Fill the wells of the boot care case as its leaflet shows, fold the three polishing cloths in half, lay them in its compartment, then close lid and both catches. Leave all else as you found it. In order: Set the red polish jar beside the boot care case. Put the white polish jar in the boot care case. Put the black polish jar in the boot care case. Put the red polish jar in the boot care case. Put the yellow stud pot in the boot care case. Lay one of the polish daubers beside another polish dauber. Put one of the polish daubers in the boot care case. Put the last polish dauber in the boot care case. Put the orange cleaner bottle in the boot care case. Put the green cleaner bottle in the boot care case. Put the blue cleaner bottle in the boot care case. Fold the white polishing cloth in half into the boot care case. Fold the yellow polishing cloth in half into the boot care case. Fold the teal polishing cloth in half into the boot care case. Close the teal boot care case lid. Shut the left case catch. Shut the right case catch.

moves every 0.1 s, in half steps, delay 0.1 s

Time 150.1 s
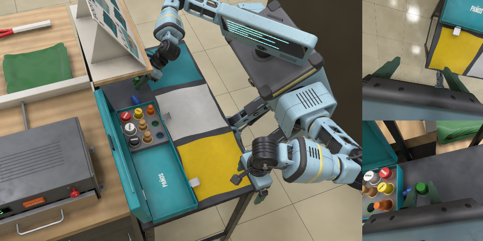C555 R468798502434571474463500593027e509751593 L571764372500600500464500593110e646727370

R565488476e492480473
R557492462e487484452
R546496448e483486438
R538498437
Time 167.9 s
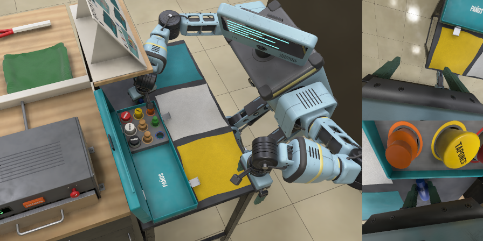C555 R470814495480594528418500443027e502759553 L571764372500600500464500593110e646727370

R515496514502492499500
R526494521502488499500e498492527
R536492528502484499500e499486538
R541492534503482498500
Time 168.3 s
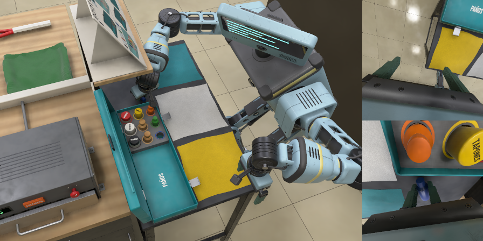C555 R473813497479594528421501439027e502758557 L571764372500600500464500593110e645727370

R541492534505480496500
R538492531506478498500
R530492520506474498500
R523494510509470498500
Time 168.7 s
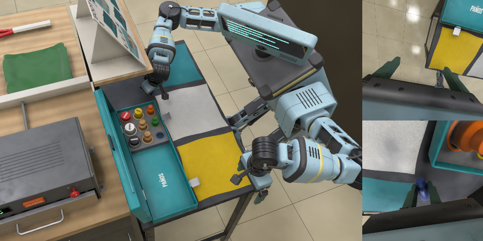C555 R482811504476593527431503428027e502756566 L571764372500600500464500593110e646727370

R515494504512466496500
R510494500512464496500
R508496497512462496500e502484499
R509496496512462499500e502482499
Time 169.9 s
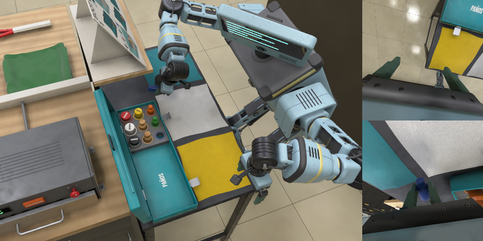C555 R490808504459588526503529404027e504747565 L571764372500600500464500593110e645727370

R509494496514464499500
R509496496514464499500
R509496496514466499500
R509496496514466499500e503482498
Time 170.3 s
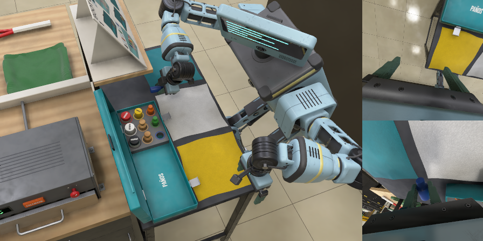C555 R492807503453585523528539413027e504745565 L571764372500600500464500593110e645727370

R509494496516466501500
R508494494516464501500
R507496492517464502500
R506494491517466502500
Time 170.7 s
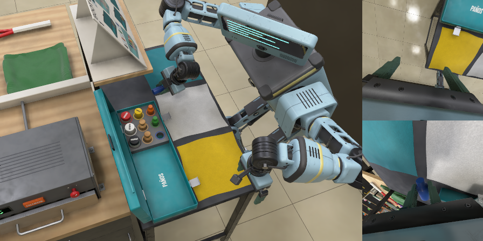C555 R493806502447583519549548428027e504742564 L571764372500600500464500593110e646726370

R506494488518466504500
R505494484518466504500
R504494482520466503500
R504496485520466503500
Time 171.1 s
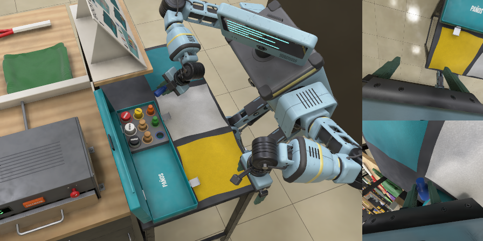C555 R495804500440579515564558450027e505740561 L571764372500600500464500593110e646726370

R504496485519466506500e507482482
R504494485519466506500
R505492484521468504500
R504494485519470506500
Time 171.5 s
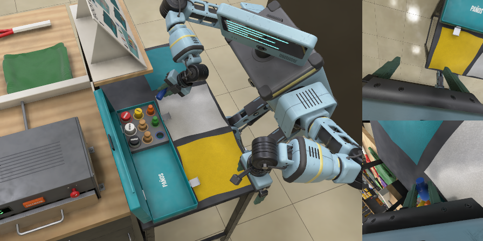C555 R495803496434574510572566480027e506736557 L571764372500600500464500593110e646727370

R502496489512482503500
R500500497504494502500
R500500500
R500500500500500500500
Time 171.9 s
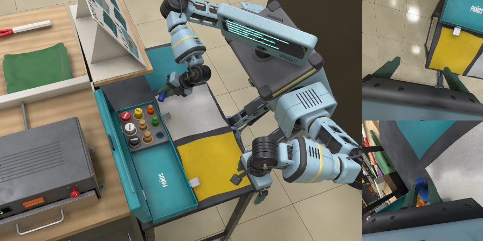C555 R496803494431572508572569493027e507735556 L571764372500600500464500593110e646727370

R500500500
R500500500503498500500
R502498493510486503500
R503494488516474505500
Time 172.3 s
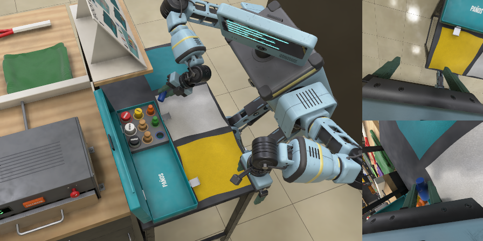C555 R496803494431572509572569494027e507735555 L571764372500600500464500593110e646727370

R505494484520470507500
R504494482520468507500
R504494482522468509500e510480483
R505494484523470508500e510478483
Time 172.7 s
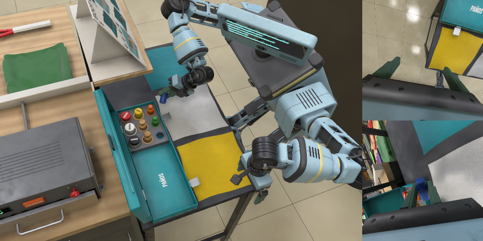C555 R497801491427568503567572518027e508733553 L571764372500600500464500593110e646727370

R505494484523470508500e510482483
R505494484522470509500e509484486
R504496482522470509500e509484486
R504494482523470510500
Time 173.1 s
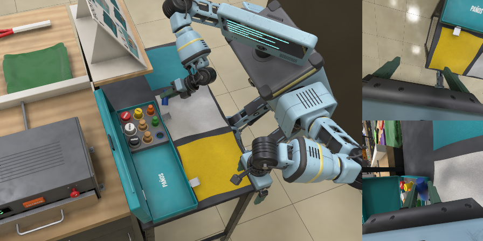C555 R498800487422563496554570548027e511728548 L571764372500600500464500593110e646726370

R505492484523472510500
R505494484521472512500e503500490
R504494482521472512500e496510495
R506496481521472512500e500504490
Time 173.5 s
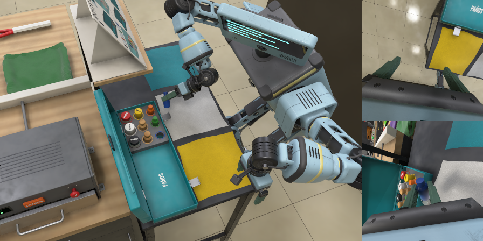C555 R499799483419557489536563569027e511727546 L571764371500600500464500593110e646727370

R506494478522472513500
R506494475524474515500e504500482
R504494469524474515500e502512479
R504494462525474516500e504504475
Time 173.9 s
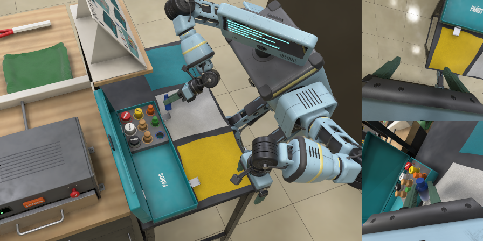C555 R500798479417552483517554582027e512727543 L571764372500600500464500593110e646726370

R503492458525476516500
R504494455525476516500e511502464
R504494455526476518500e504510472
R503494458526478518500
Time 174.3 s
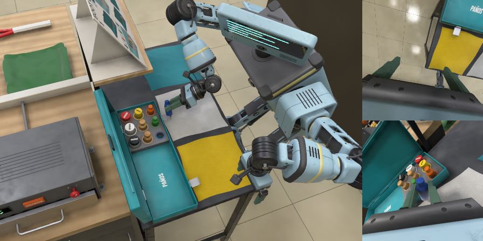C555 R501796469414545476493536593027e514728535 L571764371500600500464500593110e646726370

R503494458526478518500
R505492456524478519500e513500470
R505494456523478518500e507516472
R500496457523480518500e508510474
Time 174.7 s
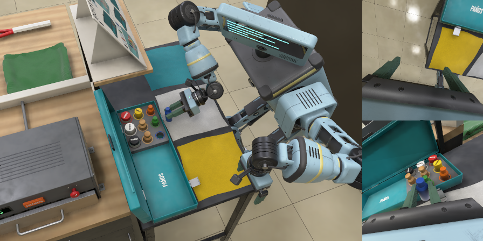C555 R501795461413539471476518595027e517728529 L571764371500600500464500593110e646726370

R492496459518484514500e514500475
R486498461511490512500
R479502466
R473506468503498500500
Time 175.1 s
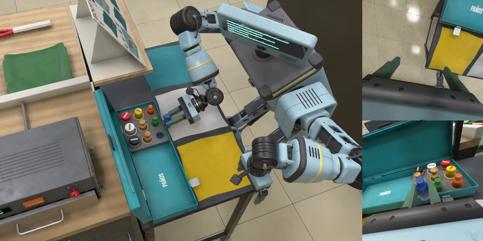C555 R500794452413534466464501593027e519729524 L571764372500600500464500593110e646727370

R474508472
R479512478
R486518488
R494520495
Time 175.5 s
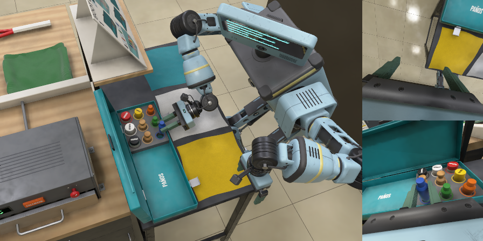C555 R494796446413535465463500593027e519732522 L571764372500600500464500593110e646726370

R498520497
R499518498
R500512500
R500506500
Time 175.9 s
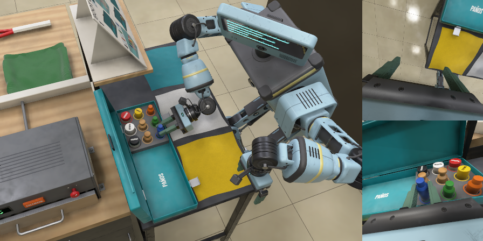C555 R493800445413535465463500593027e518735520 L571764372500600500464500593110e646727370

hold
hold
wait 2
R498502501
R498506501
